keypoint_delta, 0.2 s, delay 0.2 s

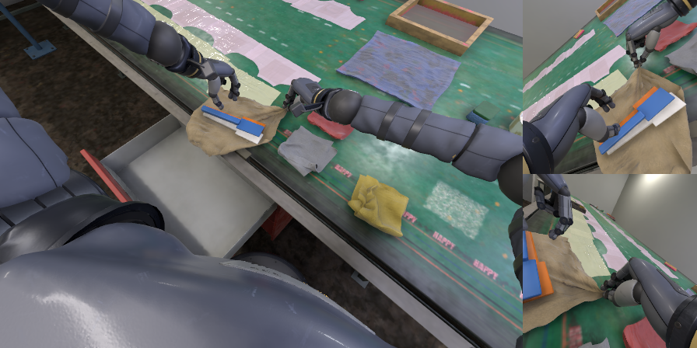R 82 473 487, -31 90 29, -24 -37 90, 0, tips 13 39 125, 25 48 125, 2 46 125, -10 43 56, -22 42 51. L -97 431 464, 6 100 -5, -63 0 -77, 32, tips 15 -24 124, 23 -71 126, 6 -70 125, -10 -41 65, -22 -39 60. Base. Head 22 62. Camera 1347, 0 88 47, 100 0 0

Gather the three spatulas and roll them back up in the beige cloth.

R500500500t503520492i496491496m502492496r500500500l500500500 L486498545484500504509500490t500499500i500500500m500500500r500501501l500500500
